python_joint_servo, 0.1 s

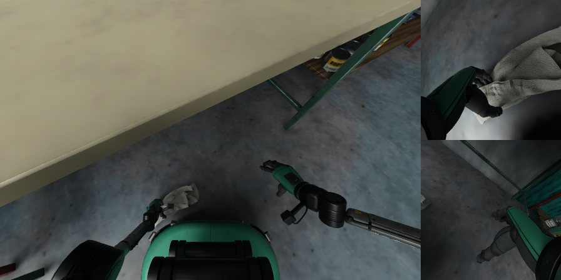R joints 19 80 -51 126 -20 -29 81, 387 -240 383, 4 3 -100, 92 38 5, 96, tips 15 -12 123, 21 106 124, 4 106 126, -13 107 122, -27 101 104. L joints 29 7 -15 18 -74 -9 119, 267 282 35, -28 -13 -95, -81 -50 31, 71, tips 15 -3 124, 21 -89 126, 4 -89 125, -13 -91 122, -27 -89 109. Torso joints 4. Base. Head 0 34. Camera 300 0 959, 42 0 -91, 0 -100 0
right.servo_j([0.327, 1.399, -0.898, 2.205, -0.345, -0.513, 1.414])
right.gripper.move(0.096)
right.move_thumb(0.015, -0.012, 0.123)
right.move_index(0.021, 0.106, 0.124)
right.move_middle(0.004, 0.106, 0.126)
right.move_ring(-0.013, 0.107, 0.122)
right.move_little(-0.027, 0.101, 0.104)
left.servo_j([0.499, 0.123, -0.264, 0.322, -1.283, -0.161, 2.085])
left.gripper.move(0.071)
left.move_thumb(0.015, -0.003, 0.124)
left.move_index(0.021, -0.089, 0.126)
left.move_middle(0.004, -0.089, 0.125)
left.move_ring(-0.013, -0.091, 0.122)
left.move_little(-0.027, -0.089, 0.109)
torso.move(0.004)
base.move(0.000, 0.000, 0.000)
head.move(0.001, 0.601)

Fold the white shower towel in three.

right.servo_j([0.328, 1.394, -0.901, 2.199, -0.342, -0.511, 1.408])
right.move_little(-0.028, 0.104, 0.102)
left.servo_j([0.554, 0.112, -0.305, 0.213, -1.560, -0.149, 2.402])
left.move_thumb(0.015, -0.004, 0.124)
left.move_index(0.021, -0.091, 0.126)
left.move_middle(0.004, -0.090, 0.126)
left.move_little(-0.028, -0.092, 0.108)
